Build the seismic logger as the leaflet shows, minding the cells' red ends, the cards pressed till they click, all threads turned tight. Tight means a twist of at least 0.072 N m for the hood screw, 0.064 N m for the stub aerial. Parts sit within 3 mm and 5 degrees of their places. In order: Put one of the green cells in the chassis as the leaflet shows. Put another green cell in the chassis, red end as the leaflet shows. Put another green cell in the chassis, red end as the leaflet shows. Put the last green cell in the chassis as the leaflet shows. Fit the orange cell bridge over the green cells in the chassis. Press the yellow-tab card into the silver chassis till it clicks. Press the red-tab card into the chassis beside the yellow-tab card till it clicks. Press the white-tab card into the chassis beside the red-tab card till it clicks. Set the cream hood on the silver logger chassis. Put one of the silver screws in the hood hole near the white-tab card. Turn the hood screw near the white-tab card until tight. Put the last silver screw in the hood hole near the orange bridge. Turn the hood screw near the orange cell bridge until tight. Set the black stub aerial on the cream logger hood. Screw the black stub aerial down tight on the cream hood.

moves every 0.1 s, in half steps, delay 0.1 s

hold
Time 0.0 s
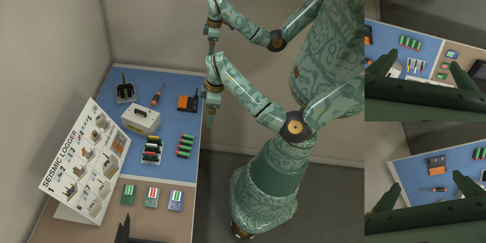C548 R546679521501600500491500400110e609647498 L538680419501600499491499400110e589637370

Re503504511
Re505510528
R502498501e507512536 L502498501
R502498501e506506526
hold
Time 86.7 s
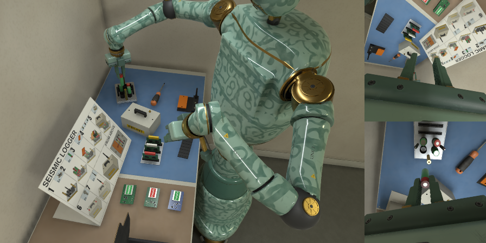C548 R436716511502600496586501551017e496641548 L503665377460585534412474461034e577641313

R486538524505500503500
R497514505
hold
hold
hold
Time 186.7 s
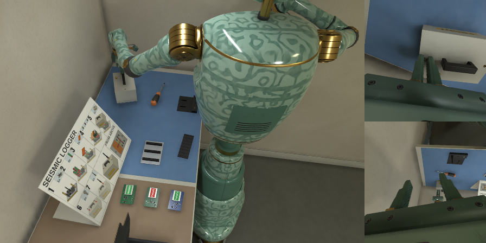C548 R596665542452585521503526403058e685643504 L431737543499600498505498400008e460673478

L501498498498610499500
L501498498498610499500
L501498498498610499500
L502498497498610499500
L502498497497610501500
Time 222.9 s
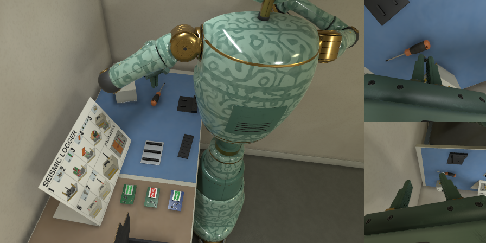C548 R596665542452585521503526403058e685643504 L475725506501600500427501431008e443662441

L404488513498402499500e485470490
L405488511498402499500e490476494
L405490514499402502500e491480500
L411496512499408502500e494488503
L433512509500432500500e501504503
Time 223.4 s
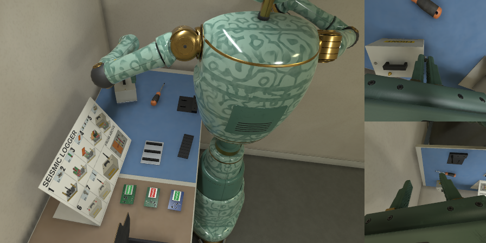C548 R596665542452585521503526403058e685643504 L449722509501600500513500401008e439654439

L461528504502460501500
L486522501501484503500
L497508501
hold
hold
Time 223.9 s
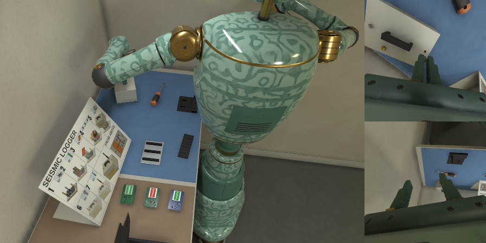C548 R596665542452585521503526403058e685643504 L439726511500600500546500411008e440656440

L498512499
L497526498497500501500
L496530500
L498526499
L500514500
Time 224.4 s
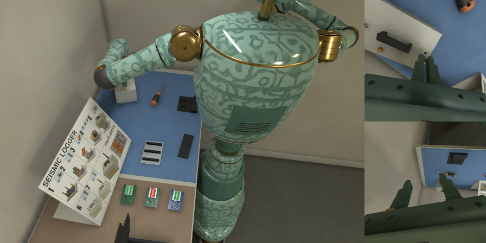C548 R596665542452585521503526403058e685643504 L438730511500600499546499411008e441659441

L500504500
hold
hold
L501500498
L501502498
L501504498
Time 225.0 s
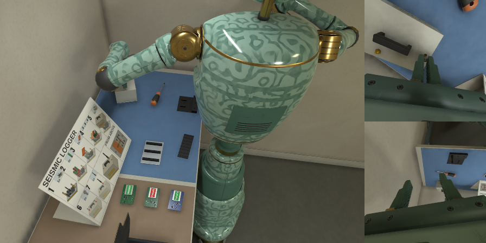C548 R596665542452585521503526403058e685643504 L438733511499600499546499411008e442660441

L501506498
L501506498
L500506500
L500508500
L500508500
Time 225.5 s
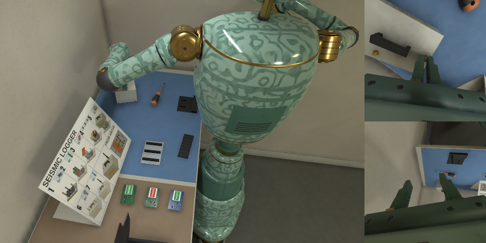C548 R596665542452585521503526403058e685643504 L438734510500600499546499411008e442661441

L500510500
L500500500
hold
hold
hold
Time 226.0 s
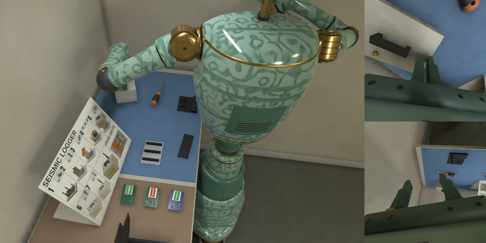C548 R596665542452585521503526403058e685643504 L438734510500600499546499411008e442661441

hold
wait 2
L498502499
L498502499500520500500
L500504500500558500500
L500504500500584500500
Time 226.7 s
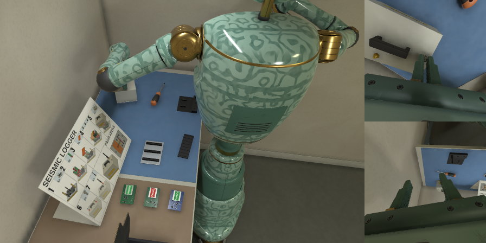C548 R596665542452585521503526403058e685643504 L438734510500600499535499406008e442661441

L498504499500592500500
L499504497500592500500
L501504498499592502500
L501506498499572502500
L500506500500536500500
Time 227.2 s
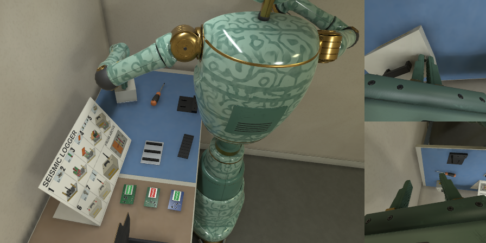C548 R596665542452585521503526403058e685643504 L438734510499600499454499411008e441659442

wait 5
L498504499
L500504500
hold
L502504501
L503504499
hold
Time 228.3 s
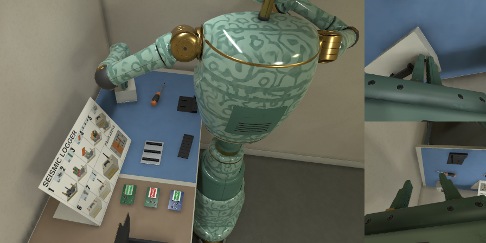C548 R596665542452585521503526403058e685643504 L438734510499600499446499416008e441659442

L502504497
L500504496
L499504497
hold
L497504498
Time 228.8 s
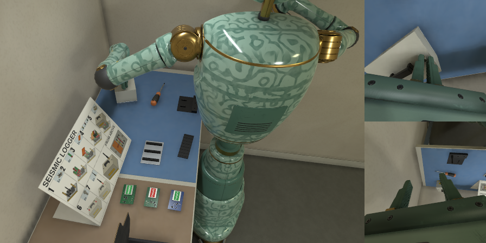C548 R596665542452585521503526403058e685643504 L438734510499600500446499416008e441659441

L497506498
L497506501
L497504501
L498504503
hold
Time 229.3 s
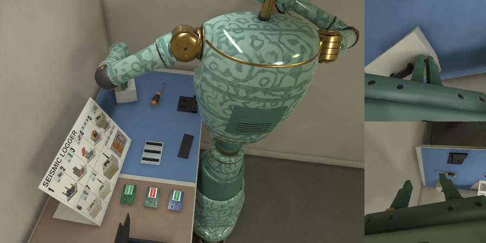C548 R596665542452585521503526403058e685643504 L438734510499600499446499416008e441659442

L501506503
L502504501
L504504500
L505504498
L506506497
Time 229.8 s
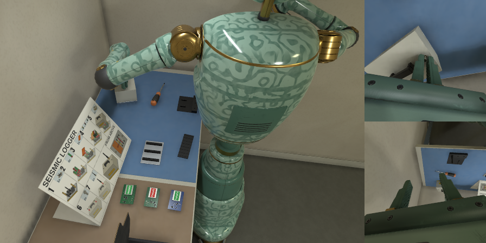C548 R596665542452585521503526403058e685643505 L438734511499600499446499416008e441659442

L506504497
L506504494
L504504493
L501506494
hold
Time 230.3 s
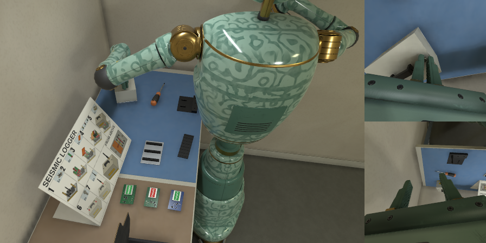C548 R596665542452585521503526403058e685643504 L439735510499600500446499416008e441659441

hold
L501502498
L501504498500500500500
L501504498
L500504500502500501500
